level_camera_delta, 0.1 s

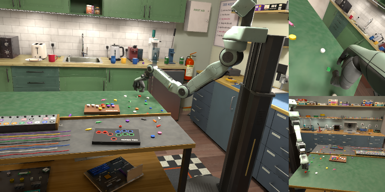R -7 580 1858, 1 100 0, -70 0 72, 12, tips 22 34 129, 24 78 131, 8 53 90, -13 49 80. Base. Camera 630, 2 31 95, 100 -7 0

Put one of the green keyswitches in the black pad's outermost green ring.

R492523496500493501501t500499501i500501500m500500499r500500499
